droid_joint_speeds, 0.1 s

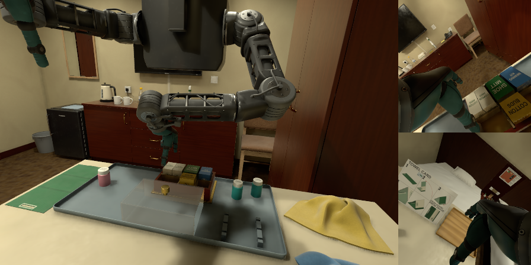R joints 90 33 -83 94 -122 79 -118, 629 -92 1212, 0 0 -100, 100 0 0, 96, tips 15 -12 123, 21 106 124, 4 106 125, -13 107 122. L joints 43 22 -83 102 82 -96 -102, 241 17 910, -1 0 -100, 100 -3 -1, 72, tips 15 12 123, 15 -106 124, 6 -43 75, -10 -41 66. Torso joints 489. Camera 862 239 1204, -94 -18 -30, -20 98 4

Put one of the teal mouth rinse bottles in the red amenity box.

[0.00, 0.00, 0.00, 0.00, 0.00, 0.00, 0.00, 0.00, 0.000, 0.000, 0.000, 0.000, 0.000, 0.000, 0.000, 0.000, 0.000, 0.000, 0.000, 0.000, 0.07, 0.04, 0.08, 0.14, 0.10, -0.10, 0.10, 0.44, 0.000, -0.020, 0.000, 0.000, 0.010, 0.000, 0.000, 0.000, 0.000, 0.000, 0.000, 0.000, 0.000]
